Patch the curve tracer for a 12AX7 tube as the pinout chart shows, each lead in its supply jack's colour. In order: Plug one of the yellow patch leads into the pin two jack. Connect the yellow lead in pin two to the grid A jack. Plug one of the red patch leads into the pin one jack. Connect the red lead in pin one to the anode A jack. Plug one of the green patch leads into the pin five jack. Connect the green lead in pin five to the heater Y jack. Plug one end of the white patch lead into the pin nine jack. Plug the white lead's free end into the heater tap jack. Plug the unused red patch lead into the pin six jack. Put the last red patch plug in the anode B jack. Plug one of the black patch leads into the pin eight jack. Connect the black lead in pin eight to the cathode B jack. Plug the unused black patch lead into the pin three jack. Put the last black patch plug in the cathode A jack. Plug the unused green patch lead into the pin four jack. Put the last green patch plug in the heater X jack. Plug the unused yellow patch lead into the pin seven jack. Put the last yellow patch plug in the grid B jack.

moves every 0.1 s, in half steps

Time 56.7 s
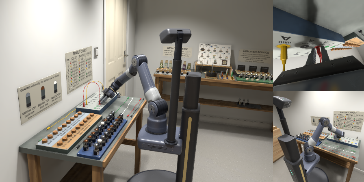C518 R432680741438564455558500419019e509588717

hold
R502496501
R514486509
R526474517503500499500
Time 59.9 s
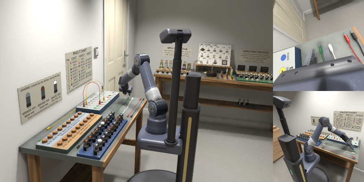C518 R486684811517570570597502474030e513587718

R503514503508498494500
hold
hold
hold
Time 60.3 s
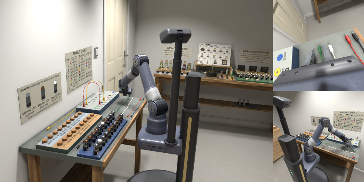C518 R487685811518567572597500475030e511588719

R504510508500500500491
R506520514501500498488
R507522513
R504518508
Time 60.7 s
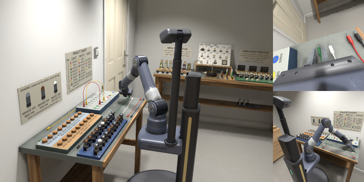C518 R487689813519566572597500475018e510591721

R503516503
R502514501
R501508498
hold
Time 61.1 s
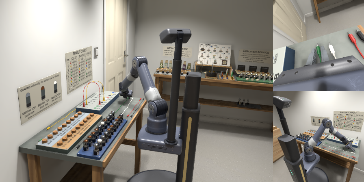C518 R488692814519566573597500475018e509592723

R500500500500500500482
hold
hold
hold
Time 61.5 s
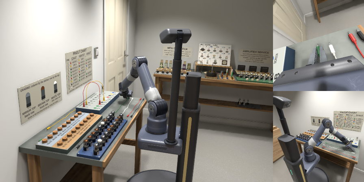C518 R487692814519566573597500475011e509592723

hold
hold
R503486499492502504500
R503472499487506507500
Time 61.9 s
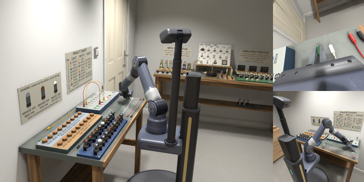C518 R488691814519568571597500475010e510592723

R496458499482506511500
R485452493477508514500
R464454480472508516500
R443458469469510518500
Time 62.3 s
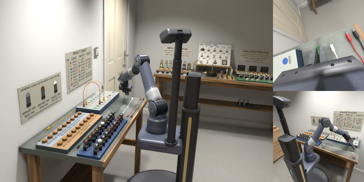C518 R484682812515581557595505469010e513588719

R432462464467510517500
R428462463467510519500
R430464463469510520500
R430466463467510519500
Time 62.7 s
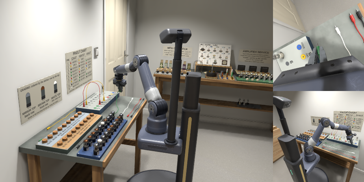C518 R468673804506593535591509460010e511589719

R430466461467508519500
R432466464469510520500
R432464464467510519500
R432466464467510517500
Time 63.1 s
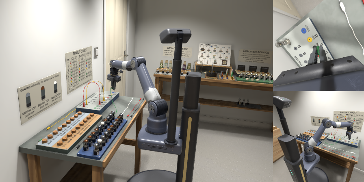C518 R453666796494599511587510451010e506594723

R430464461467510519500
R430464461467510519500
R430464461467510519500
R430468461469510520500
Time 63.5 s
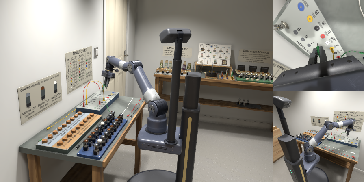C518 R437658788481597487582509443010e500602729

R433482460469512520500
R437500459467510519500
R444530457467510519500
R452556460469510520500
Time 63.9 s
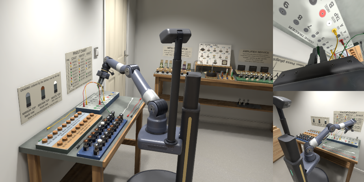C518 R423659779466588466576505435010e496610733

R463566463474508517500
R474562469477506514500
R481552475482506509500
R486536483489504507500
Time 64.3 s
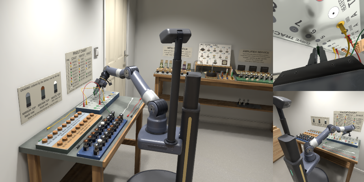C518 R416672772455576454572500430010e494614734

R493516489494502505500
R499504496
hold
hold
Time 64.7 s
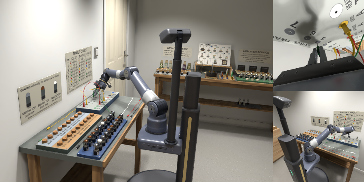C518 R415674771453574452571499430010e494614735

hold
hold
hold
R503498497
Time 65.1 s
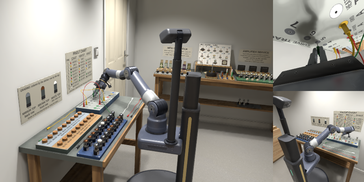C518 R415674771453574452571499430010e494614735

hold
hold
hold
R501498498
R502500494
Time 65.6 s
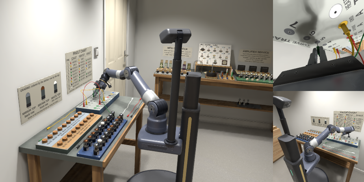C518 R415674771453574452571499430010e494614734

R502504492501500503500
R502506494
R501508498
R501510498
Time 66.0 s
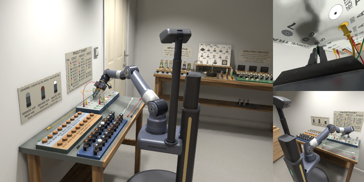C518 R415676770453574452571500430010e494613734

R501510498
R503510499
R503514499
R501516498
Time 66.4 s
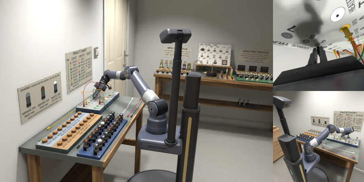C518 R415678770452574452571501430010e494614734

R501516498
R501520498
R501522498
R501526498
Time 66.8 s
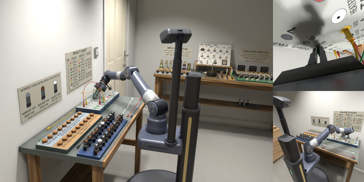C518 R415679770451573452571501430010e494614735

R501530498
R501528498
R501532498
R500500500500500500500
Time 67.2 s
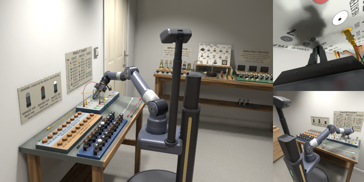C518 R415680770451572452571502430010e494615735

R501500498501500496500
hold
hold
hold
